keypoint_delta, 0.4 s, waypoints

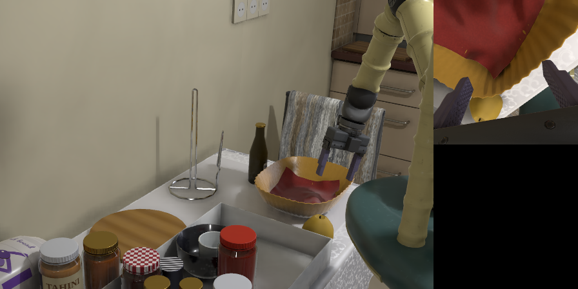R 346 676 1464, -23 97 -13, 93 26 28, 86. Camera 798, 1 38 92, 100 -4 0

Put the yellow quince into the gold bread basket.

R448501403509520537549493497
